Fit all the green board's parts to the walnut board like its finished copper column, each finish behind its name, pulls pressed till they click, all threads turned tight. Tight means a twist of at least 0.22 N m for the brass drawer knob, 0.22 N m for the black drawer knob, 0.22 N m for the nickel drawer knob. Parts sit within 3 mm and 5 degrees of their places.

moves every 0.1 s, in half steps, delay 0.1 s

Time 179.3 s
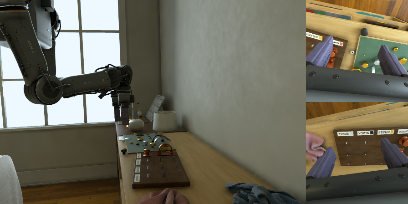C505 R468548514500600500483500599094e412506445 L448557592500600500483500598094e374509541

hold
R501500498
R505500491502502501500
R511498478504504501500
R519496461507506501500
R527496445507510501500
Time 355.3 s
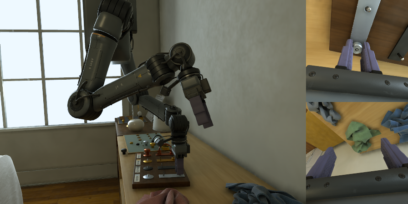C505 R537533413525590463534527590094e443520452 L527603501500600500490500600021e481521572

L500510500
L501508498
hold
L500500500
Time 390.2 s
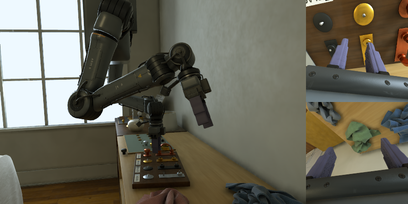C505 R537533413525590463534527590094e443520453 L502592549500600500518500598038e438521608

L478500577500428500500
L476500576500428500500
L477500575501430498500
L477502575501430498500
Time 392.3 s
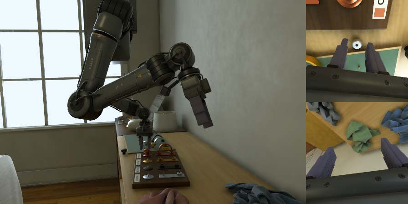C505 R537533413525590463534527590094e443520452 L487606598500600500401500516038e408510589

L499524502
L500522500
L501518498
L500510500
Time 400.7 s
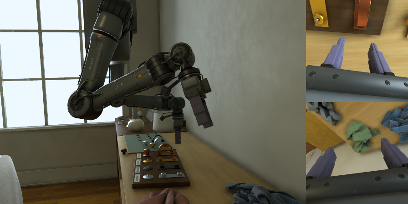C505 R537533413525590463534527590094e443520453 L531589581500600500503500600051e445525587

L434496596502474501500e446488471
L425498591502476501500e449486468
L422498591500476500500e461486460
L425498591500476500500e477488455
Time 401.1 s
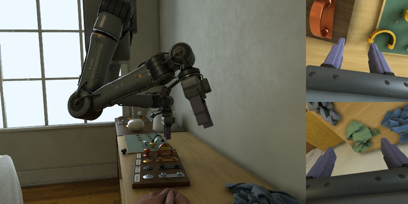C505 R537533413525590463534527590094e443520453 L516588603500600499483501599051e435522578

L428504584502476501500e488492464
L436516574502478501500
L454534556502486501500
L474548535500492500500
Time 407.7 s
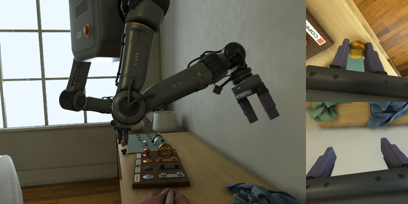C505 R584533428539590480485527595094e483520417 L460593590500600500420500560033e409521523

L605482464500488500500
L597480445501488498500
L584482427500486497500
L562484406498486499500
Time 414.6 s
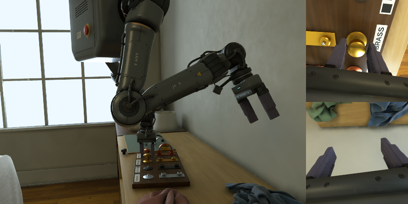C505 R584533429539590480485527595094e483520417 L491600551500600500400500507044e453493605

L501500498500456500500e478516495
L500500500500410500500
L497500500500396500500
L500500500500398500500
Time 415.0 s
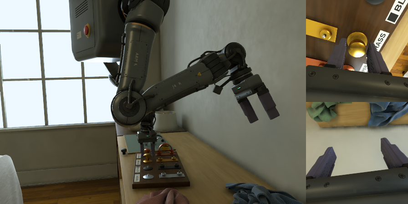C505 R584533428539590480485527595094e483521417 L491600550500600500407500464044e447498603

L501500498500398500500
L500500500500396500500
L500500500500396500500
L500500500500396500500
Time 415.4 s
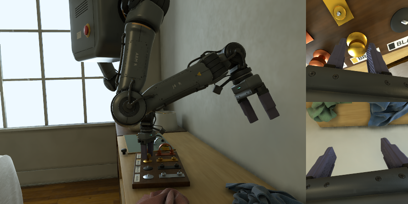C505 R584533428539590480485527595094e483521417 L491600550500600500461500408044e440503600

L500500500500396500500
L500500500500396500500
L500500500500398500500
L500500500500398500500e464526468
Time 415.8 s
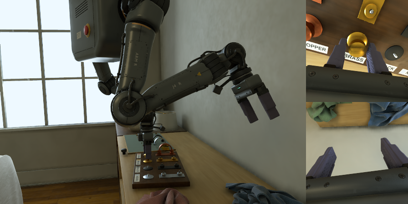C505 R584533429539590480485527595094e483521417 L491600550500600499539499408044e433508595

L500502500502396501500
L498502499502396501500
L501500498501396498500
L500500500501398498500
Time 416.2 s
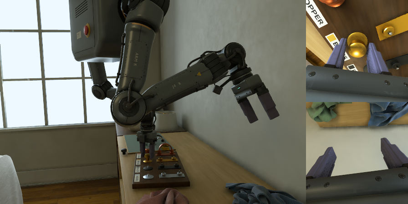C505 R584533428539590480485527595094e483521417 L491600550500600500593500464044e426514587

L500500500500398500500
L501500498500396500500
L500500500500396500500
L500500500500398500500
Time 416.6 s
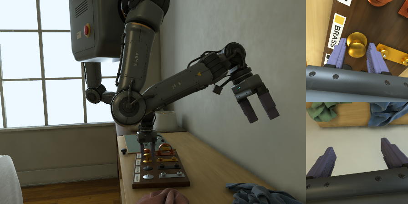C505 R584533429539590480485527595094e483521417 L491600550500600500591500542044e419518576

L500500500500398500500
L501500498500398500500
L500500500502398501500
L500500500502396501500
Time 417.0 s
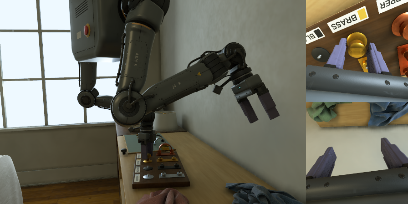C505 R584533429539590480485527595094e483521417 L491600550500600500533500594044e412522562

L501498498501398498500
L500498500501398498500
L499500502500398500500
L501500498500398500500
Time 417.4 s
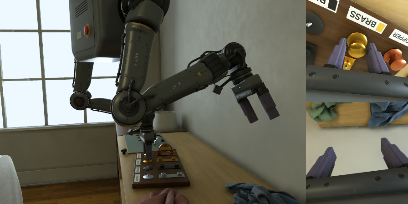C505 R584533429539590480485527595094e483521417 L491600550500600500455500589044e407523549

L501500498501398498500
L500500500503398500460
L500500500500398500460
L501500498500406500460
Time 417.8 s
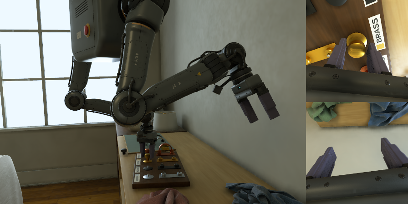C505 R584533429539590480485527595094e483520417 L491600550500600500405500530044e405522542

L500500500503442500500
hold
L500500503500498500500
hold
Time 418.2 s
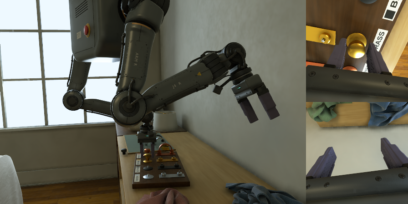C505 R584533429539590480485527595094e483520417 L491600550500600501400500494036e404522541

L498500499500502500490
L498500499500502500490
L498500499500500500490
hold
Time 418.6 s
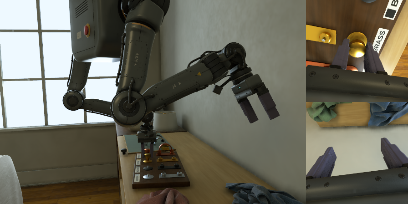C505 R584533429539590480485527595094e483520417 L491600550500600500400500494033e404522541

hold
L498500499500546500500
L498500499500592500500
L498500499500606500500
L498500499500606500500e512500533
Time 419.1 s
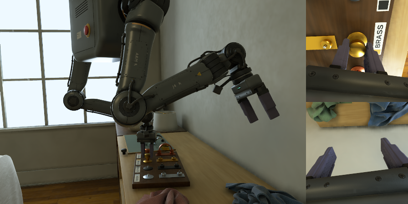C505 R584533429539590480485527595094e483521417 L491600550500600500408500538033e405522545

L498500499500606500500
L498500499500606500500
L498500499500606500500
L498500499500606500500
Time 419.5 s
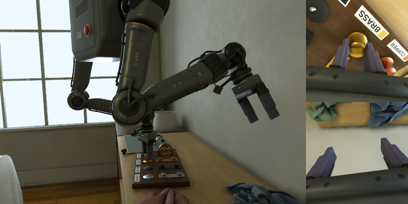C505 R584533429539590480485527595094e483520417 L491600550500600500465500594033e408523553

L500500497500606500500e527496561
L500500497500606500500
L500500497500604500500
L501500498500604500500
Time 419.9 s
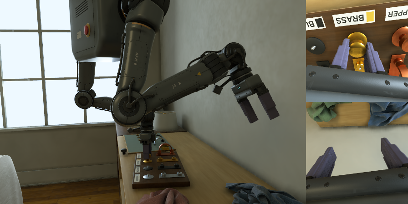C505 R584533429539590480485527595094e483520417 L491600550500600500545500589033e415521567

L501498498500606500500
L500498497500606500500
L500498497500606500500
L500498497500604500500
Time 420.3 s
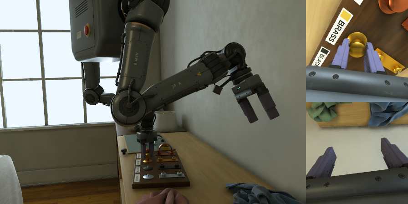C505 R584533429539590480485527595094e483520417 L491600550500600500596500527033e422516581

L500498497500606500500
L500498497500606500500
L500498497500606500500
L500498497500606500500
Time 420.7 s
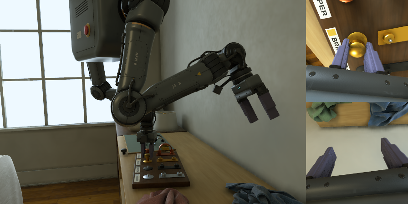C505 R584533429539590480485527595094e483520417 L491600550500600500585500448033e430511591

L500498497500606500500
L500498497500606500500
L500498497500606500500
L500498497500606500500
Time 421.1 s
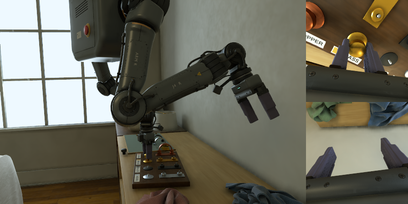C505 R584533429539590480485527595094e483520417 L491601550500600500520500402033e437505597

L500498497500606500500
L500498497500606500511
L500498497500606500500e530480514
L500498497500598500500
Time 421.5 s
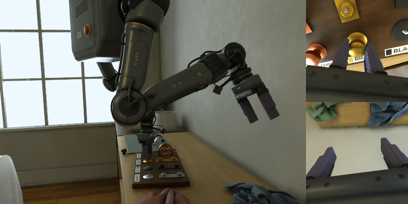C505 R584533429539590480485527595094e483520417 L491601550500600500442500418033e444500602

L500498500500560500500
L503500503500520500500
L502500501
hold
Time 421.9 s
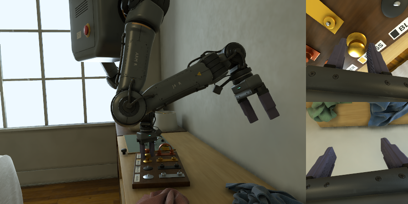C505 R584533429539590480485527595094e483520417 L491600550500600500416500445044e447498603

hold
hold
L500500500500456500500
L500500500500410500500
L497500500500396500500
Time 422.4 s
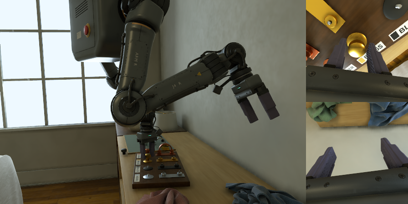C505 R584533429539590480485527595094e483520417 L491600550500600500432500427044e444501601

L500500500500396500500
L500500500500396500500
L500500500500396500500
L500500500500396500500
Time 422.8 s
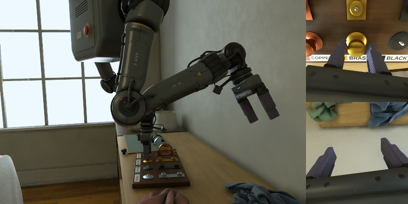C505 R584533428539590480485527595094e483520417 L491600550500600500505500400044e436506597

L500502500500396500500
L500502500500396500500
L500500500500396500500
L500500500500398500500
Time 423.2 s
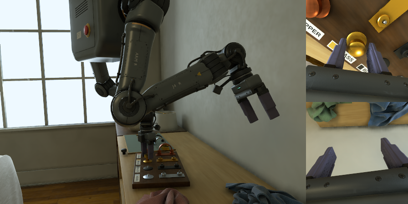C505 R584533428539590480485527595094e483520417 L491600550500600499576499435044e429511591

L500500500500396500500e466526456
L500500500502396501500
L500500500502396501500
L500500500500396500500
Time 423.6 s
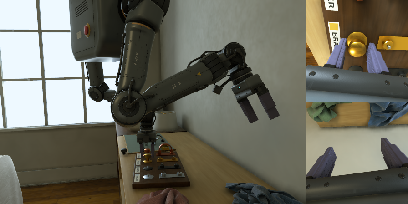C505 R584533428539590480485527595094e483520417 L491600550500600500600500509044e422516581

L500500500500396500500
L500500500500398500500
L501500498500398500500
L500500500501396498500
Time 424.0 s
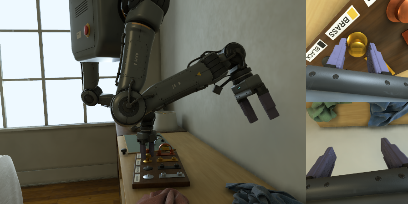C505 R584533428539590480485527595094e483520417 L491600550500600499563500578044e415521568

L500500500501396498500
L500500500500398500500
L501500498500396500500
L500500500500396500500
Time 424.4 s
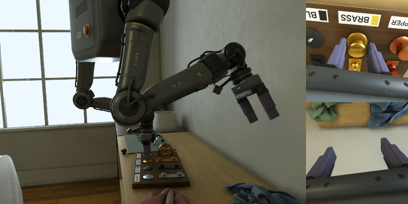C505 R584533429539590480485527595094e483520417 L491600550500600500486500599044e409523554

L499498502502398501500
L502498501503398500500
L503500500501398498500
L500500500501398498500
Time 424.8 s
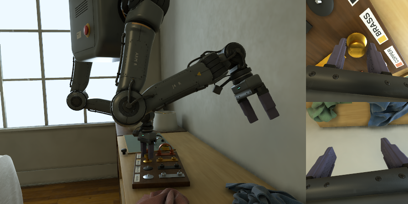C505 R584533428539590480485527595094e483520417 L491600550500600500419500559044e405522545

L500500500500398500460
L500500500500398500460
L500500500503404500460
L500500500503442500500
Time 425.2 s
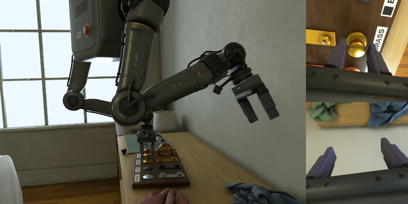C505 R584533428539590480485527595094e483520417 L491600550500600500401500483042e404522540

L500500500500482500466
hold
hold
hold
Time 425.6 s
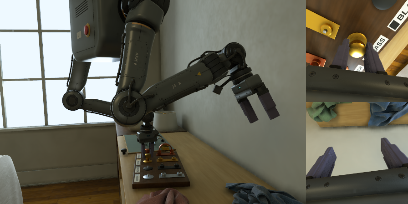C505 R584533428539590480485527595094e483520417 L491600550500600500406500467033e404522539

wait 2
L499500502500546500500
L499500502500592500500
L499500502500606500500e503500534
L500500500500606500500
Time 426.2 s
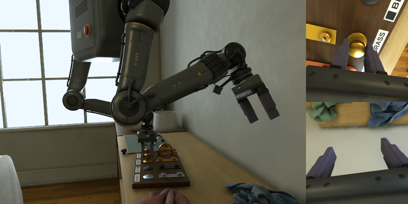C505 R584533428539590480485527595094e483520417 L491600550500600500401500511033e405522543

L500500500501608498500
L500500500501608498500
L500500500501608498500
L502500501500606500500
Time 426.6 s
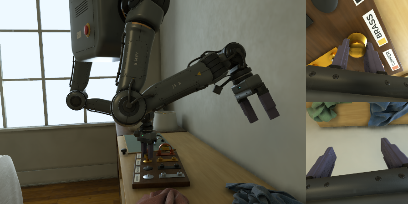C505 R584533429539590480485527595094e483520417 L491600550500600500440500580033e407522551

L503500500500606500500
L503500500501608498500
L501500498501608498500
L501500498500606500500
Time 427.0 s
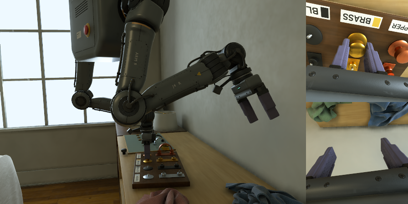C505 R584533429539590480485527595094e483520417 L491600550500600500519500598033e412522562

L503498497500606500500
L503498497500606500500
L503498497500606500500
L501498496500606500500
